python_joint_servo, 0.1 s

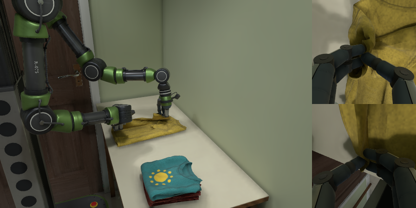R joints -17 -16 98 74 -75 86, 326 35 42, -4 54 -84, 5 -84 -54, 0, tips 0 -7 142, 12 7 144, -12 8 144. L joints -26 26 66 10 -82 118, 582 20 71, 4 45 -89, 7 -89 -44, 0, tips 0 4 141, 12 -7 144, -12 -7 144. Torso joints 706. Base. Camera 168 -1101 649, 29 87 -40, 94 -33 -2
right.servo_j([-0.288, -0.276, 1.704, 1.299, -1.316, 1.498])
right.gripper.move(0.000)
right.move_thumb(0.000, -0.007, 0.142)
right.move_index(0.012, 0.007, 0.144)
right.move_middle(-0.012, 0.008, 0.144)
left.servo_j([-0.452, 0.454, 1.154, 0.180, -1.437, 2.056])
left.gripper.move(0.000)
left.move_thumb(0.000, 0.004, 0.141)
left.move_index(0.012, -0.007, 0.144)
left.move_middle(-0.012, -0.007, 0.144)
torso.move(0.706)
base.move(0.000, 0.000, 0.000)

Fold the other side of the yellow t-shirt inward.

right.servo_j([-0.221, -0.272, 1.638, 1.397, -1.378, 1.401])
right.move_thumb(0.000, 0.010, 0.133)
right.move_index(0.012, -0.005, 0.138)
right.move_middle(-0.012, -0.006, 0.138)
left.servo_j([-0.499, 0.496, 1.044, 0.118, -1.375, 2.093])
left.move_thumb(0.000, -0.010, 0.133)
left.move_index(0.012, 0.006, 0.138)
left.move_middle(-0.012, 0.006, 0.138)
